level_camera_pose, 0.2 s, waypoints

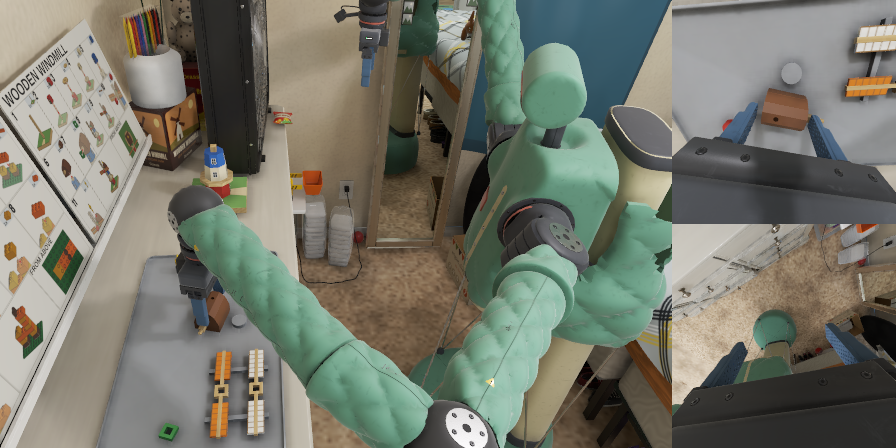R 105 476 1269, 0 100 0, 15 0 99, 110. L -201 686 636, 0 100 0, -17 0 -99, 71. Base. Camera 1714, 3 61 79, 100 -5 0
R526619567500600500515500599110 L450672409500600500483500401071 B500500500

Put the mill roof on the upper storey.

L450671409500600499484499401047
